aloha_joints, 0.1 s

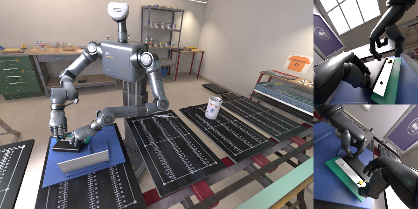R joints 32 38 -51 107 34 -61 26, 560 -46 59, -1 -1 -100, 80 59 -1, 44, tips 17 16 123, 26 77 125, 6 77 124, -13 41 66. L joints 9 31 -38 107 16 -36 36, 564 55 42, 20 -38 -90, -90 29 -32, 0, tips 16 -41 122, 24 -52 125, 6 -50 123, -13 -41 61. Torso joints 767. Base. Camera 918 651 648, -80 -33 -50, -42 90 8
[0.160, 0.546, -0.667, 1.863, 0.286, -0.633, 0.629, 0.00, 0.016, -0.041, 0.122, 0.024, -0.052, 0.125, 0.006, -0.050, 0.123, -0.013, -0.041, 0.061, 0.553, 0.670, -0.884, 1.862, 0.588, -1.058, 0.449, 0.46, 0.017, 0.016, 0.123, 0.026, 0.077, 0.125, 0.006, 0.077, 0.124, -0.013, 0.041, 0.066, 0.767, 0.000, 0.000, 0.000]

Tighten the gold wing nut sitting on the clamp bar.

[0.162, 0.544, -0.673, 1.844, 0.298, -0.628, 0.626, 0.00, 0.016, -0.042, 0.122, 0.024, -0.051, 0.125, 0.006, -0.051, 0.124, -0.013, -0.041, 0.061, 0.674, 0.743, -0.911, 1.786, 1.033, -0.961, -0.080, 0.46, 0.017, 0.016, 0.123, 0.026, 0.077, 0.125, 0.006, 0.077, 0.124, -0.013, 0.041, 0.066, 0.767, 0.000, 0.000, 0.000]
